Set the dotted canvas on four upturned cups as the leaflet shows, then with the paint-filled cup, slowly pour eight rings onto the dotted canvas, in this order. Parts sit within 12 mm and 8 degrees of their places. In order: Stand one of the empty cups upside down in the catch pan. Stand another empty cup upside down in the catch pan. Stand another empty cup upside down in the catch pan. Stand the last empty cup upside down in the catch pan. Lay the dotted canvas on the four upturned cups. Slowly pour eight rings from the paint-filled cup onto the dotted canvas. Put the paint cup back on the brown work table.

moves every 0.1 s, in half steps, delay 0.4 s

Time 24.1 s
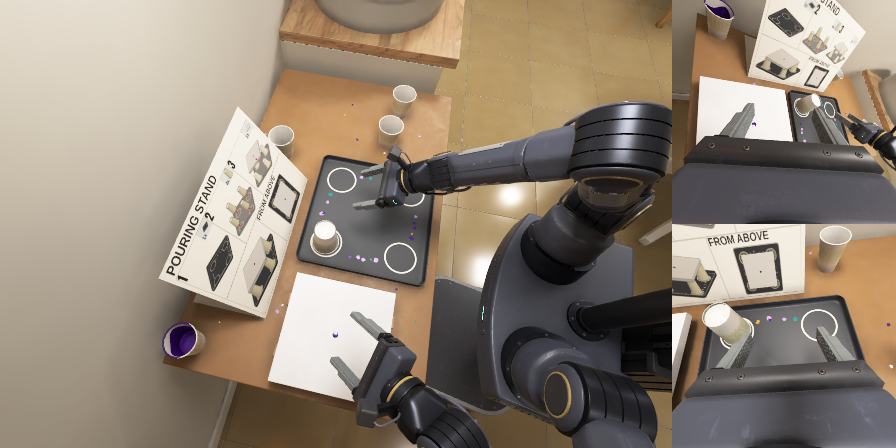C565 R518678361427565520526500596092e588575315 L504650267445554563537448577084e580597168

R561496598501526498500 L532468583533496478500
R562494596500524500500 L533470582531498477500
R560494593500524500500 L535470582531498477500
R556496583500522500500 L533468582531498479500
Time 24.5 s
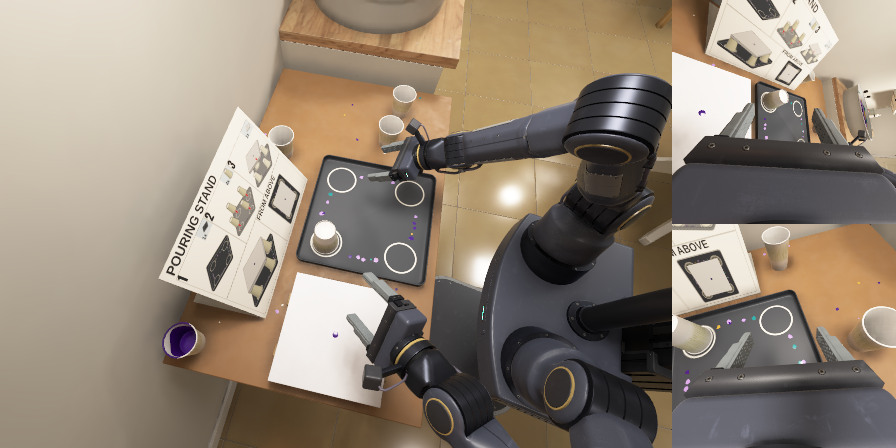C565 R530677381432565532544501590092e588574323 L511644284451547573527428564084e572595173

R544496567500518500500 L532470577530496481500
R530498547500512500500 L528472571527496482500
R519498526500508500500 L524476557522498485500
L517484536514500490500
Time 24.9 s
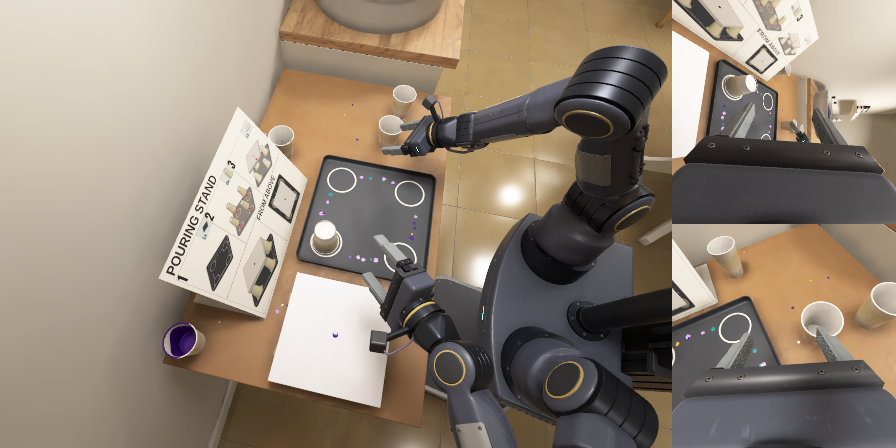C565 R542677401439566544559501581092e589573334 L517638301456537582513412546084e552611176

L510490519508500494500
R503498499
hold
L502500501
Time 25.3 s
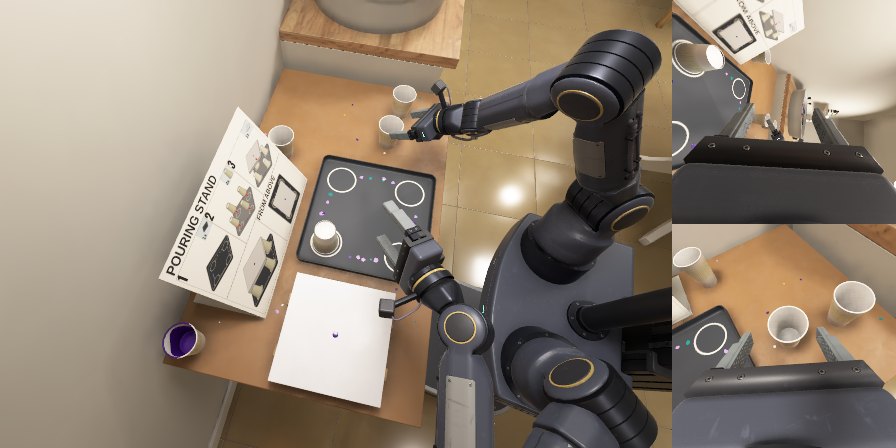C565 R549676412444566549566501575092e589573340 L523633316459526587500404529084e536626188

hold
hold
R496508505 L503498499
R492520512
R482538521501500498500
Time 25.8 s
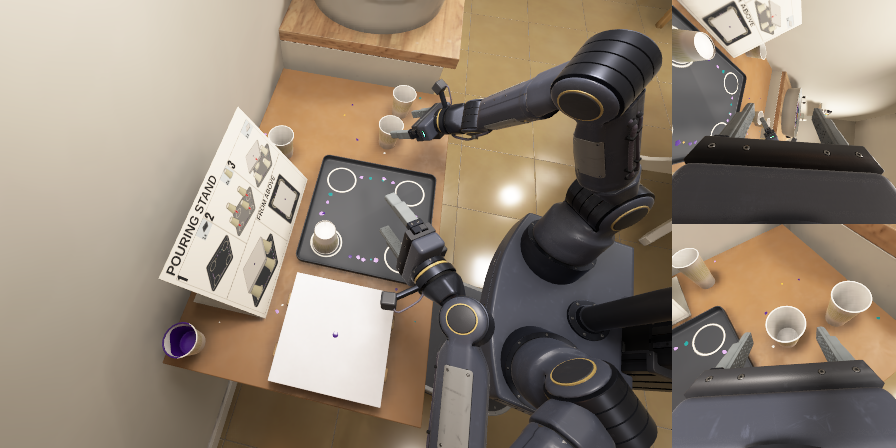C565 R549676412444566550567501574092e589572340 L524632318459524588497403525084e533629191

R473554529
R468562531
R470556530
R479540522
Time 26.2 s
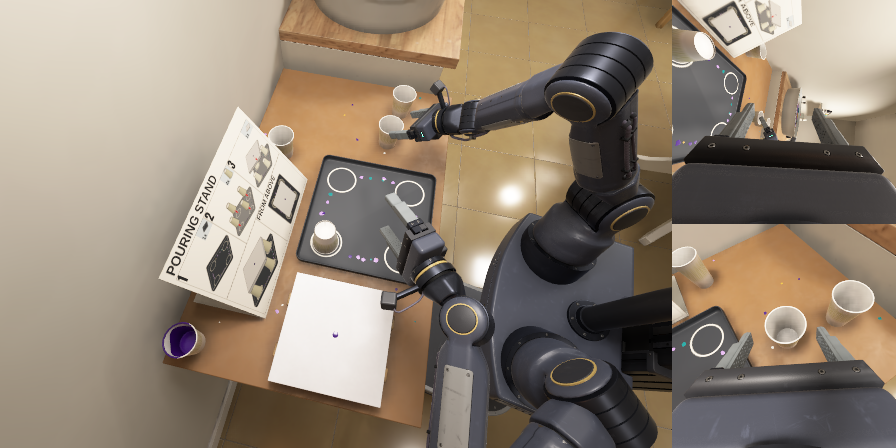C565 R548678413444566550567501574092e587574341 L524632318459524588497403525084e533629191

R486526514
R495512507
hold
hold
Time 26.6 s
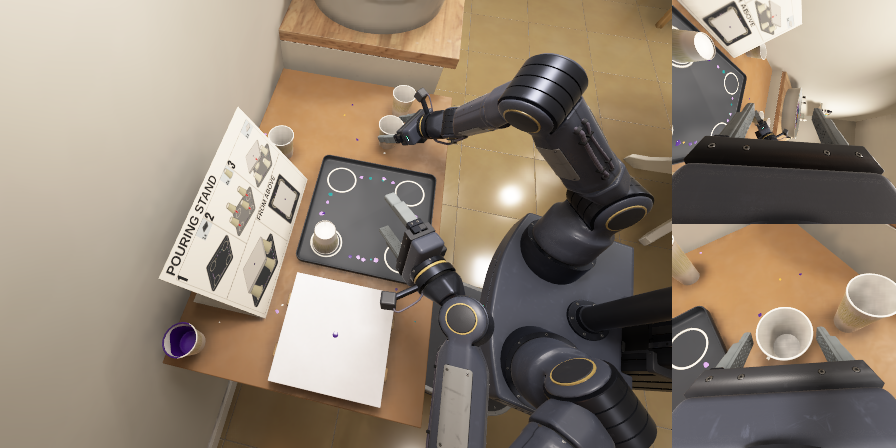C565 R542690419445567550567500574092e577586345 L524632318459524588497403525084e533628191

hold
R503498499500500500469
hold
hold
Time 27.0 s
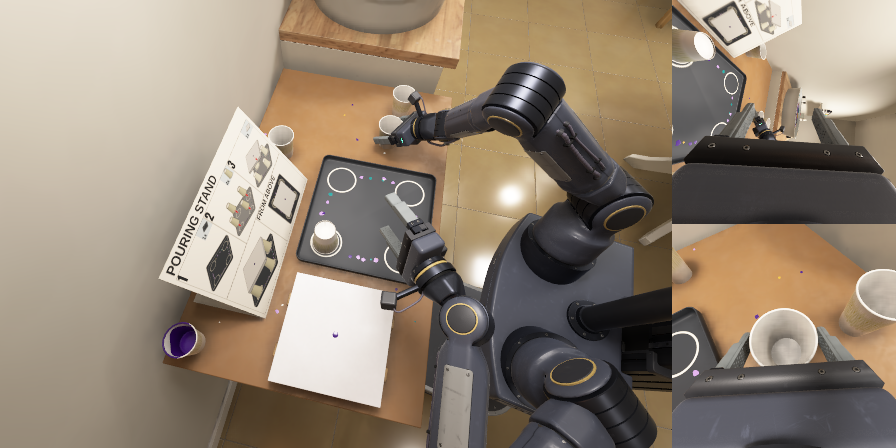C565 R540694421445566550567500574092e574590347 L524632318459524588497403525084e533628191

hold
hold
hold
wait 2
R500492500
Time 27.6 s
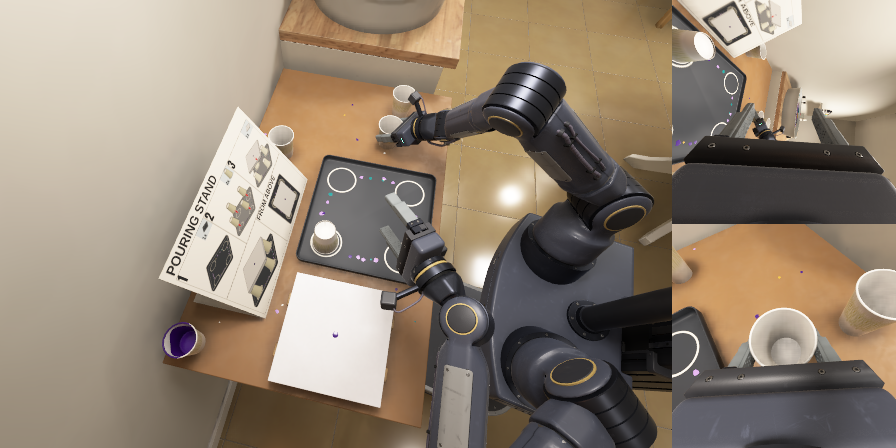C565 R540694421445566550567500574069e574590347 L524632318459524588497403525084e533629191

R500478500
R503456499496502501500
R503430497487504502500
R503424492478508501500
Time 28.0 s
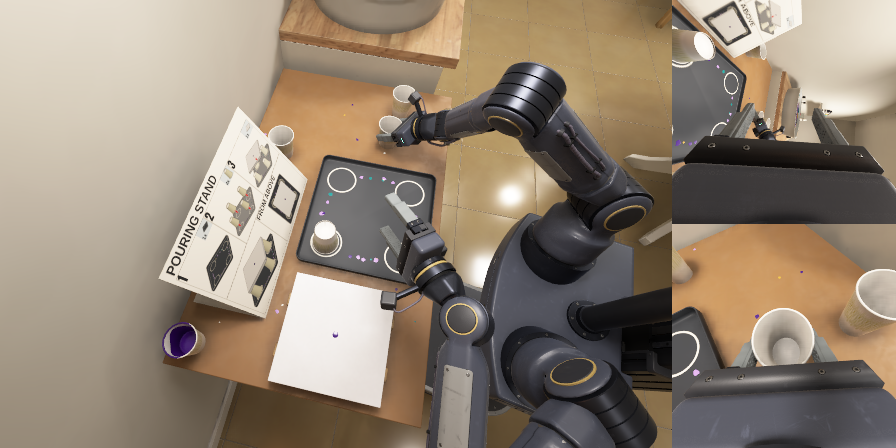C565 R540694421445567550567500574064e574590347 L524632318459524588497403525084e533629191

R501434485475510500500
R499446478475510500500
R498456476477510500500
R497462473478510501500e613488582
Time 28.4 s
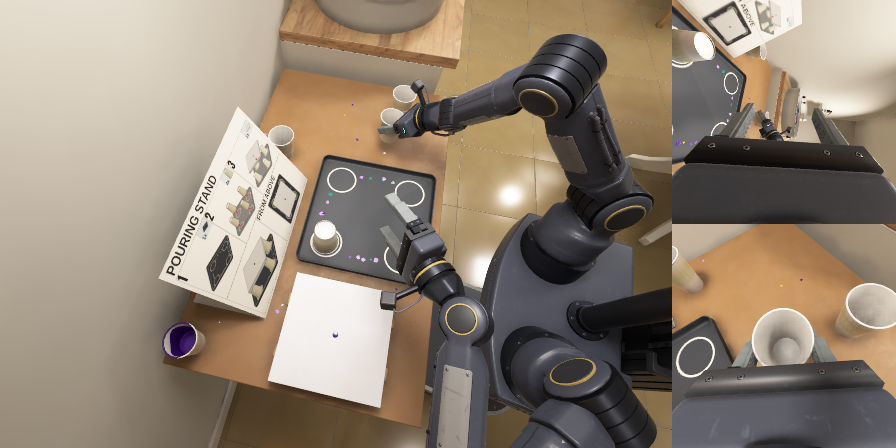C565 R540683421445569547568505573063e583581349 L524632318459524588497403525084e533629191

R496470469478510501500e592502570
R494474464477510500500e566506549
R490478444470510500500
R488480432466512501500
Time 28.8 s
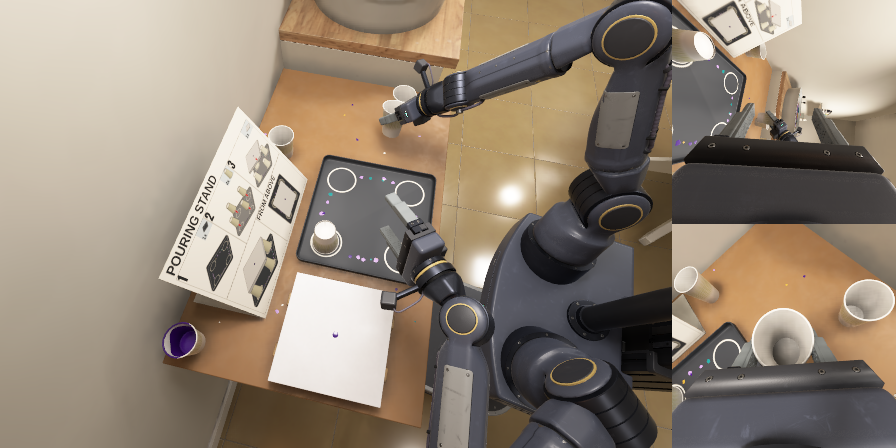C565 R539673416449577538574517565063e607568362 L524632318459524588497403525084e533629191

R486478425461512501500
R486478425461514501500
R487476428462514499500e514504514
R487476428464514500500e514510520
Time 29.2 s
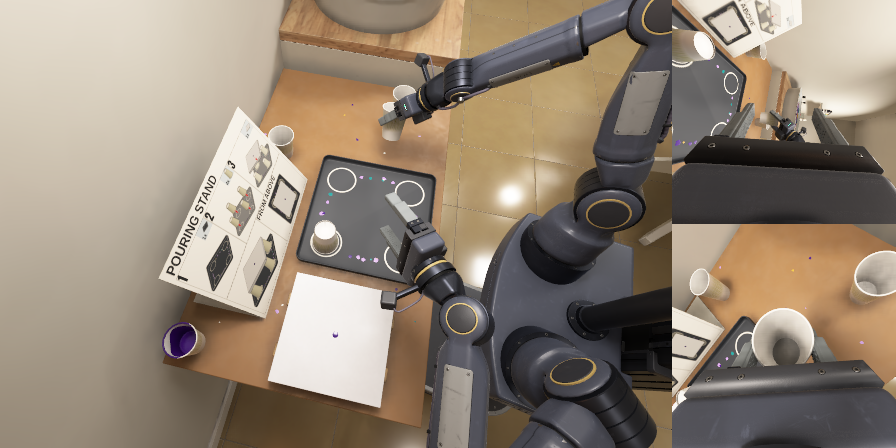C565 R538668408451583528579528555063e623568373 L524632318459524588497403525084e533629191

R487476430462514499500e513512524
R487476430461514501500e510514525
R487474430463516502500e508516524
R488476430464516500500e508518526
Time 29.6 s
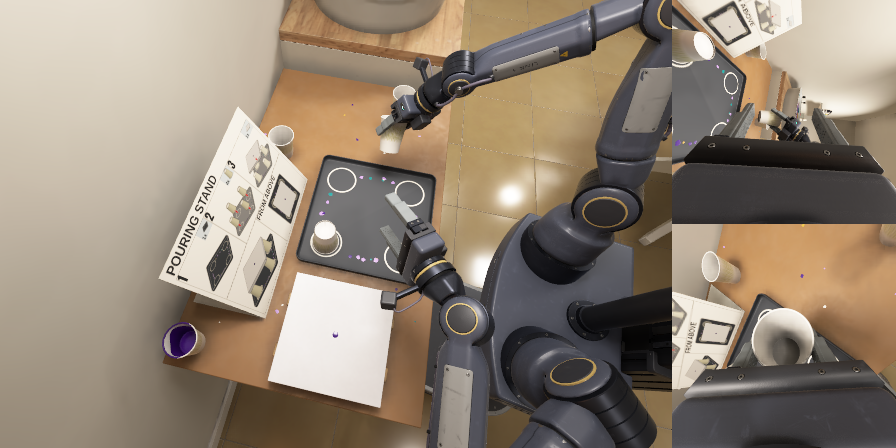C565 R535663393453588509584541537063e627568375 L524632318459524588497403525084e533628191

R487474430464514500500e503520527
R487472430461514501500e503522529
R487472430461514501500e502526530
R487472430462514499500e499528534
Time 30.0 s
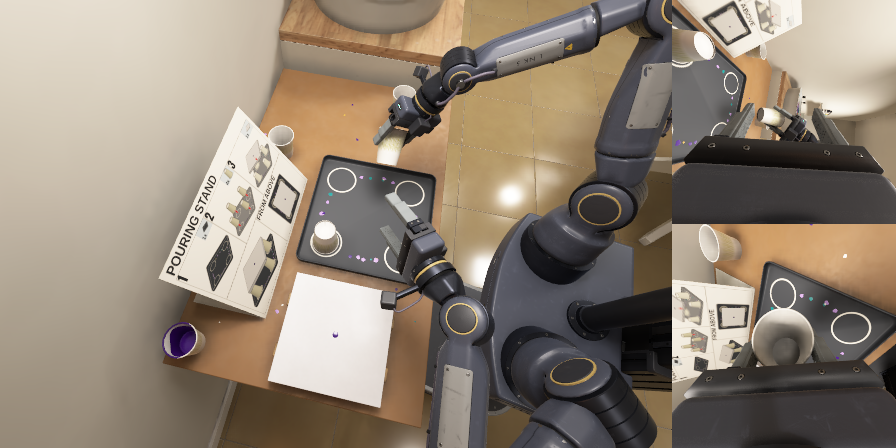C565 R532658378453588491586548515063e630571379 L524632318459524588497403525084e533629191

R487472430464514500500e497530533
R486472431463516502500e497532533
R486472431461516501500e494536534
R485470429461514501500e490538535 L501498503
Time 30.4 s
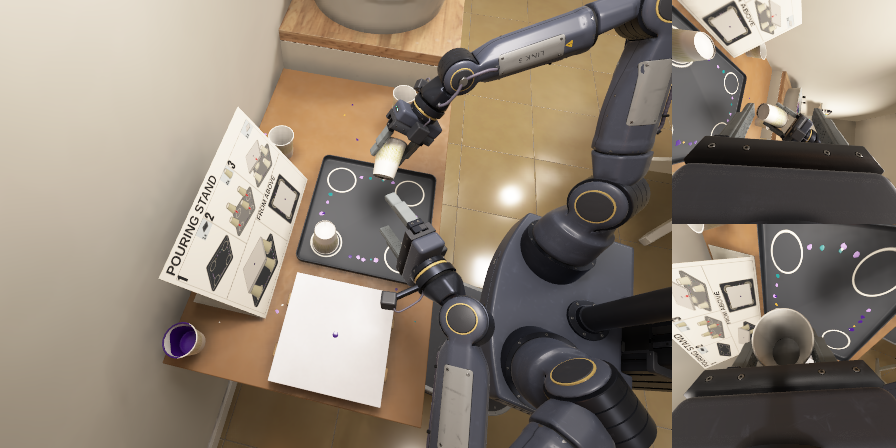C565 R529653363451583473587549493063e631575385 L524632318459524588497403525084e533629191

R486472431464514500500e487538531 L499502508
R485472433464514500500e486538529 L494504517
R488472438466514501500e485534524 L487508531
R490474445470512502500e485528518 L481510542
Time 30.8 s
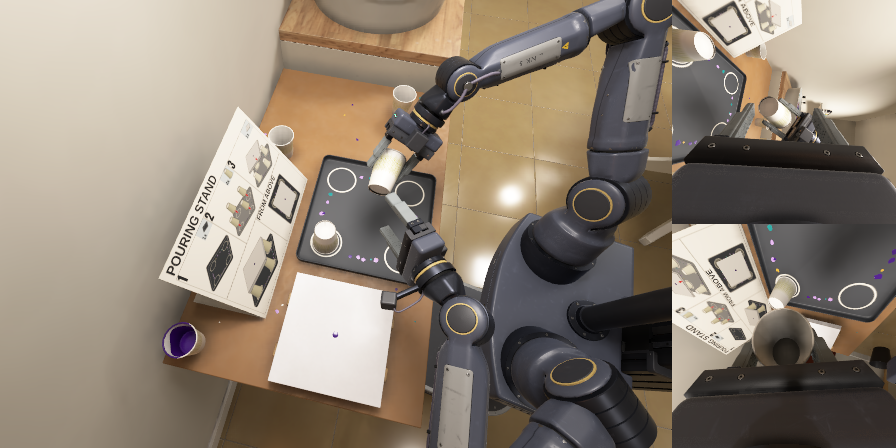C565 R526647349447573457585544470063e630581391 L524632318459524588497403525084e533629191

R492482461478508501500e487520512 L482512547
R496488475487504500500e490516509 L483512543
R500494489 L487508531
R501498496497500501500 L494504517
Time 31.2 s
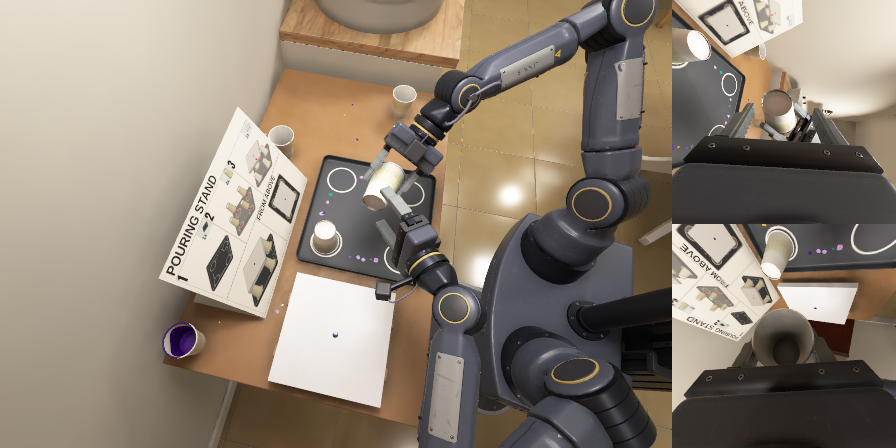C565 R522641336442561446581534452063e627588397 L522633323459524588497403525084e530630195

R503498499 L500500506
hold
hold
L501498498
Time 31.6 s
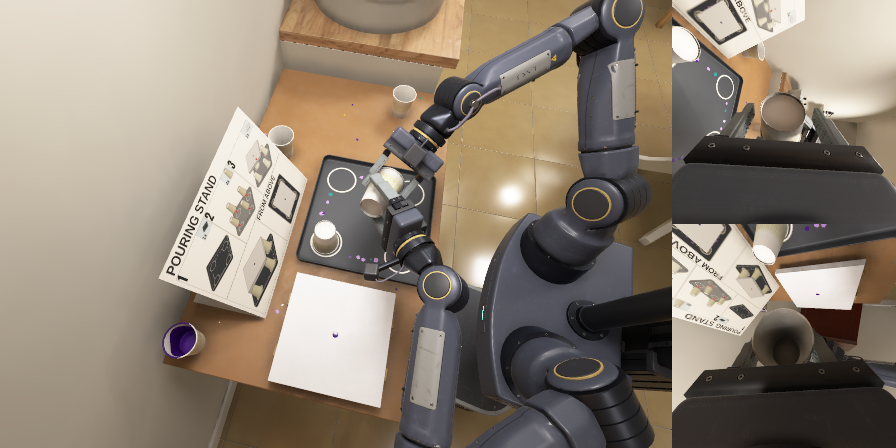C565 R521639331440557443579530447063e626591399 L518635331459524588497403525084e526633204

hold
L501498498500500500467
L503498499
hold
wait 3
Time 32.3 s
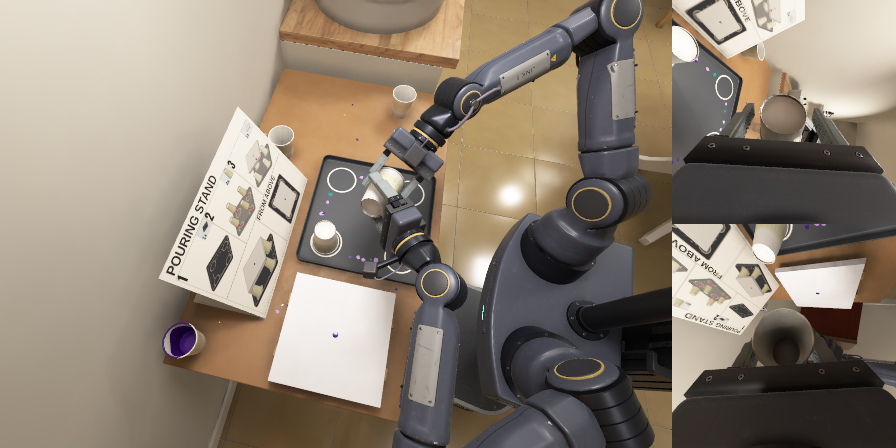C565 R521639332440556443579530447063e626592399 L518636332459524588497403525084e525633205

hold
L502498501500500500500
hold
hold
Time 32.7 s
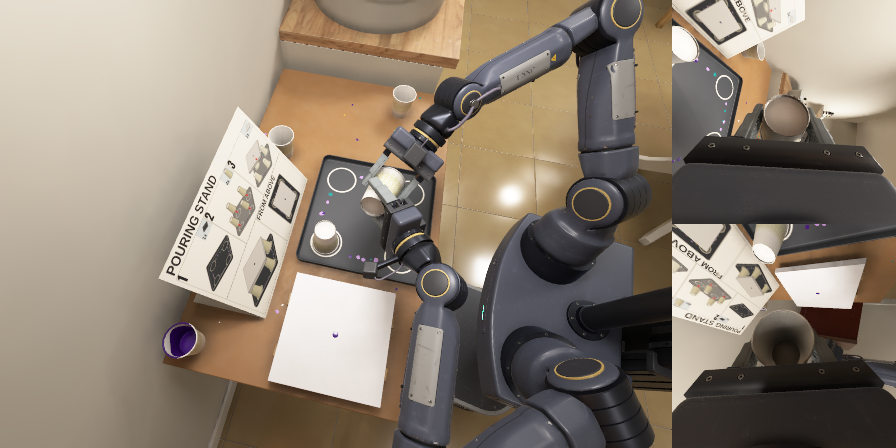C565 R521639332440556443579530447063e626592399 L518635332459524588497403525057e525633205

hold
hold
hold
L501498498
hold
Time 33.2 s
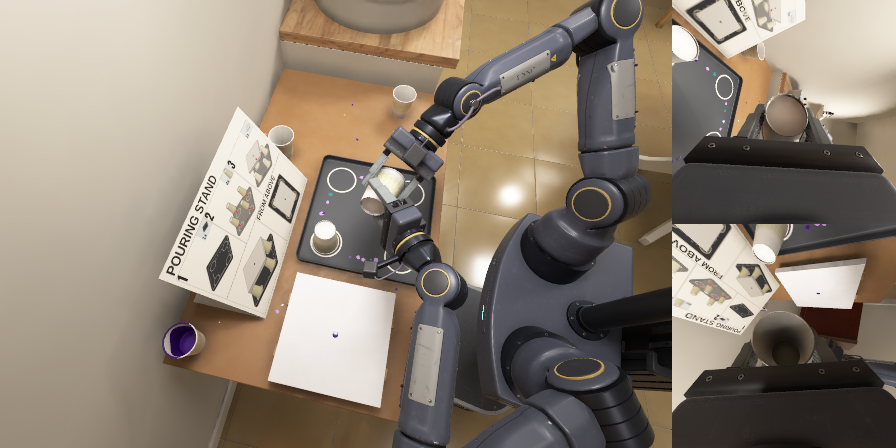C565 R521639332440556443579530447064e626592399 L518635332459524588497403525054e525633205

hold
R503500499502500501528
hold
hold
L501498498
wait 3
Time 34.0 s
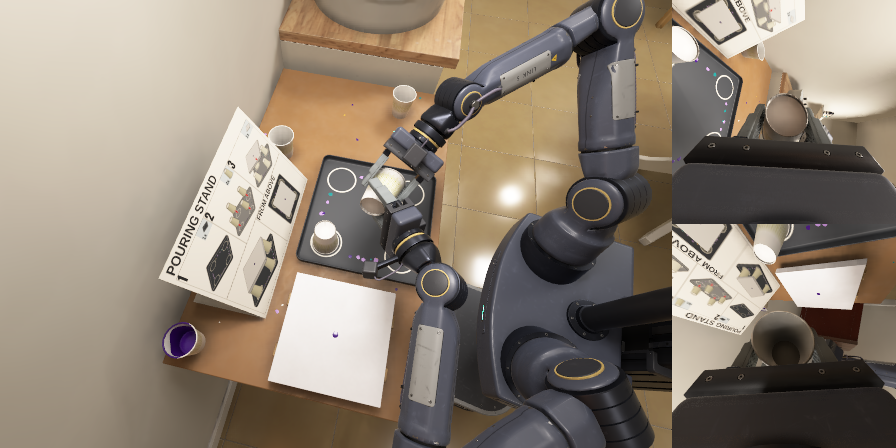C565 R521639332440556443579531447064e626591399 L518635332459524588497403525054e525633205

hold
hold
R507494505
R516488514503500499500e516510510
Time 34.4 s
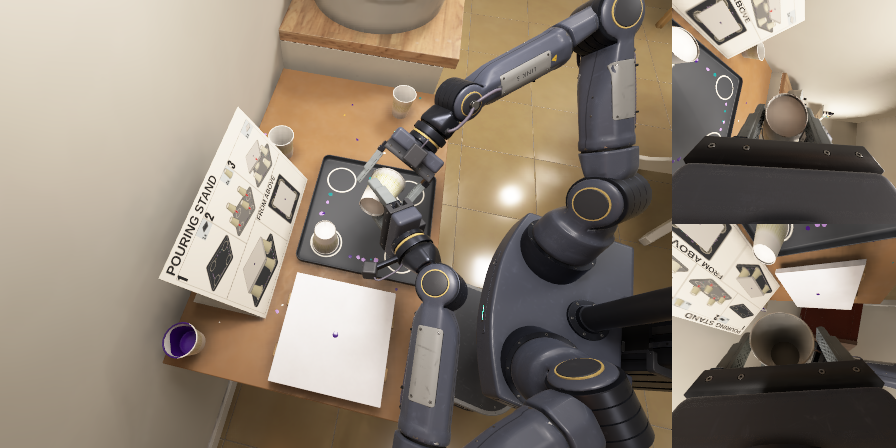C565 R521640331440556443579531447092e626591399 L517635332459524588497403525053e525633204

R531482532509498499500e533520520 L502502505497500501500
R545476552515494499500e548530525 L500506511494502504500
R548488568522492497500e550524520 L496512524489506513500
R543506577531490496500e542508508 L493520538484510520500
R536522578537488496500e532496501 L488526551479512524500
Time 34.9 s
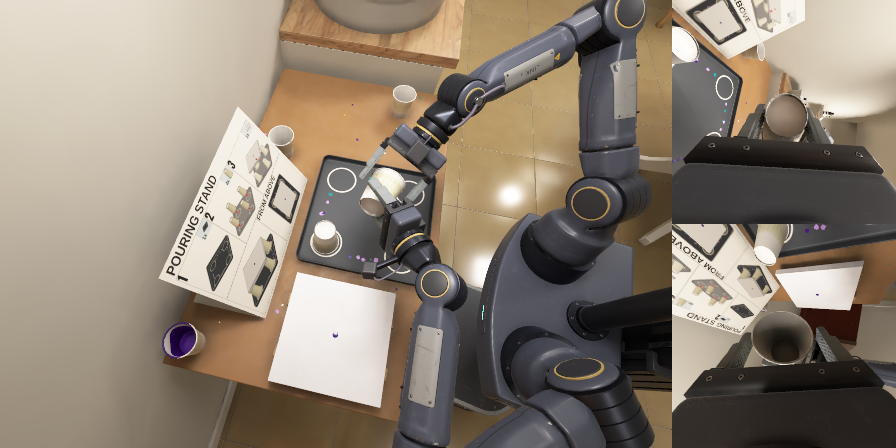C565 R523638334440557444579531448092e627592399 L517635332459524588497403525053e525633204

R531532575538488494500e523490495 L487530555476512526500
R526534571538490494500e517490493 L489532555476512527500
R524532570537490496500e515490493 L489532555476514527500
R525532573537488496500e515488493 L486530557474514527500
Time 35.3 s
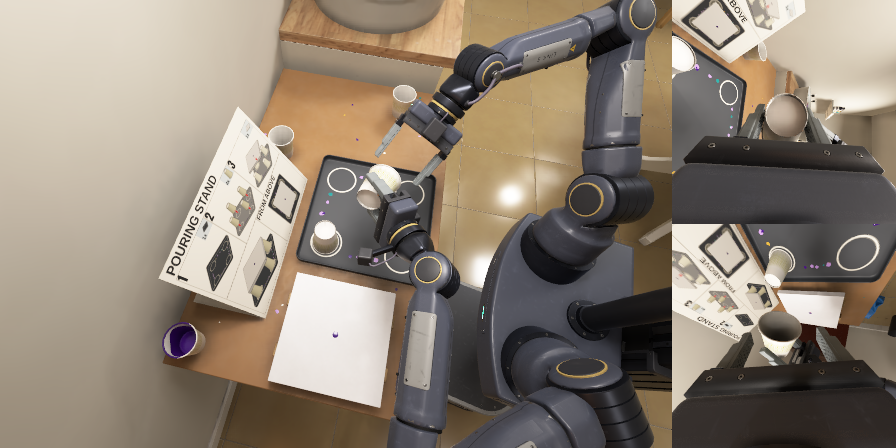C565 R532637348445568452583538459092e637596403 L516639338461528588508406534053e524629209

R525532573537488496500e513488492 L486530557474514527500
R525532573537488496500 L486532557475514529500
R526532571537490496500 L487532555476514527500
R525532573538490494500e512478485 L487530555476514527500
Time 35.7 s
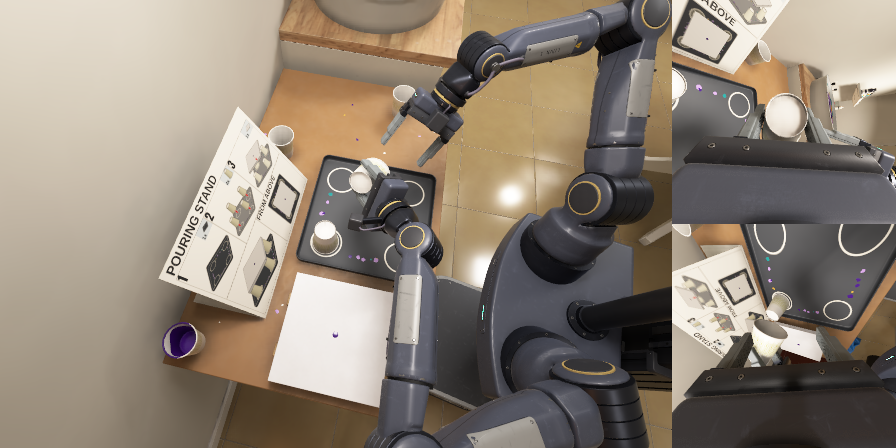C565 R537644363450580468586545477092e642594402 L513646350463537585530417548053e522621221

R525530573538488494500e510478484 L487530555476514527500
R525528573537488496500 L485532554476512527500
R525528573537488496500 L485530556474514527500
R525528573537490496500 L487530555473514529500
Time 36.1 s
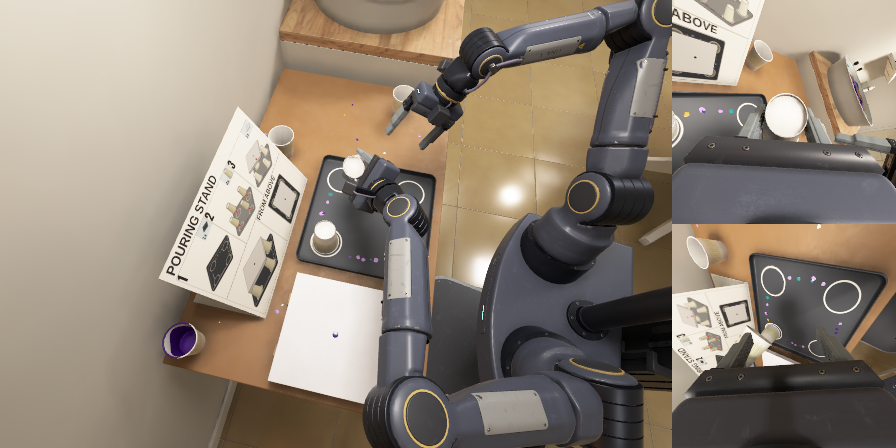C565 R543652379454588487589546497092e646592400 L510653363463545582550436558053e522614236

R523528572537490496500 L486532552475514529500
R523528572537490496500 L488544547476514527500
R523526572537488496500e505498498 L488558540476514527500
R524524570537488496500e504502501 L491570526476512526500
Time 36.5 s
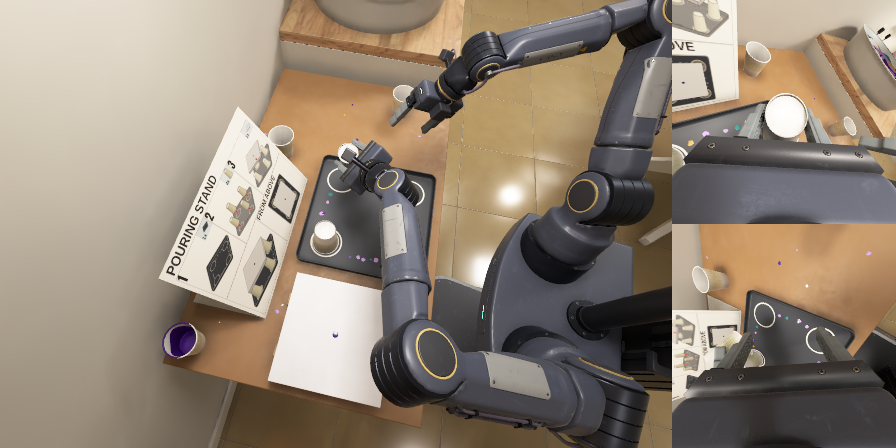C565 R547658395458590506590541516092e648588397 L506660375462552576567458562053e525609252

R523526572537488496500e502504501 L495580515479510524500
R522526571537490496500e499504502 L498570506484508520500
R523524572537490496500e500508506 L500550500490506511500
R522522569537488496500e502514513 L499522496496502505500
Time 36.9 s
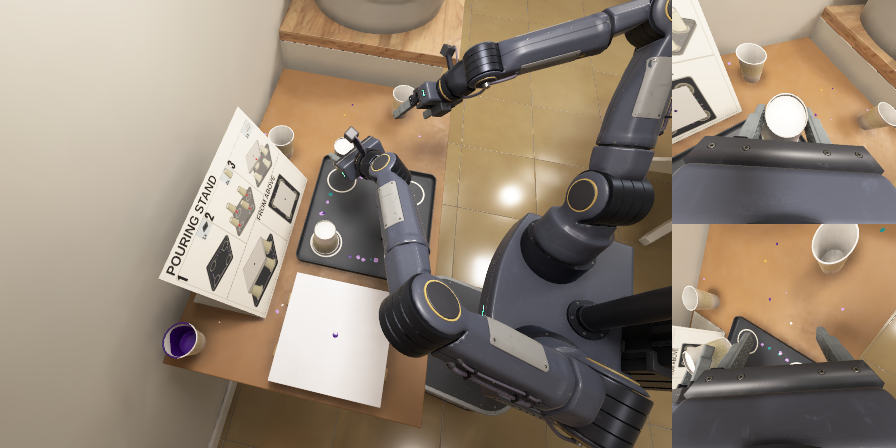C565 R552664410459587527589532533092e650586396 L503670385458558570579484560053e529610267

R524522570537488496500e504524518
R522522565535490497500
R519518560533492497500 L501498498500500500500
R516514546527492497500
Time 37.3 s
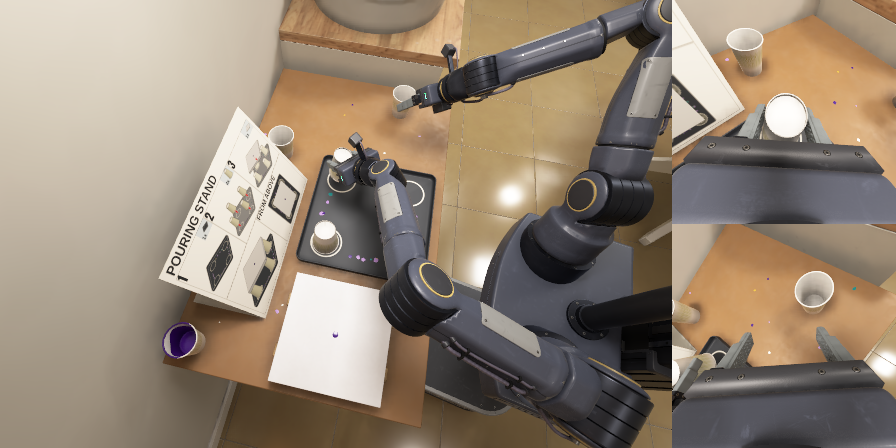C565 R556670426458578546586518547092e650587396 L503683386455560566583500556053e531616275

R509508529518494498500
R505502515511498500500
hold
hold
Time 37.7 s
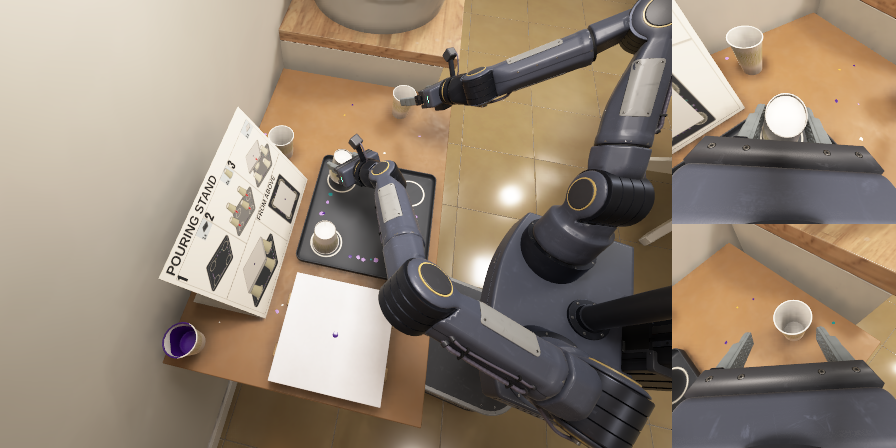C565 R560675439456567560583504556092e652592400 L503684386455560566583500556053e530617275

hold
hold
hold
R501496496 L501498496
